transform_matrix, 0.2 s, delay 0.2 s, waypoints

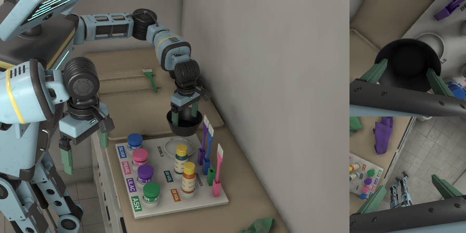R 340 -439 440, 0 0 -100, -42 -91 0, 110. L 502 212 109, 2 1 -100, -58 -82 -2, 94. Base. Camera 644 -1296 1194, -10 81 -58, 99 15 4
right matrix: 0.907 -0.422 -0.002 0.340 -0.422 -0.907 -0.002 -0.439 -0.001 0.003 -1.000 0.440; gripper: 0.110
left matrix: 0.817 -0.576 0.016 0.502 -0.576 -0.817 0.010 0.212 0.007 -0.017 -1.000 0.109; gripper: 0.094
base: 0.000 0.000 0.000

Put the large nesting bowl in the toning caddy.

right matrix: 0.909 -0.416 0.006 0.340 -0.416 -0.909 0.000 -0.439 0.005 -0.002 -1.000 0.441
left matrix: 0.849 -0.528 0.022 0.494 -0.528 -0.849 0.006 0.144 0.015 -0.017 -1.000 0.091; gripper: 0.097
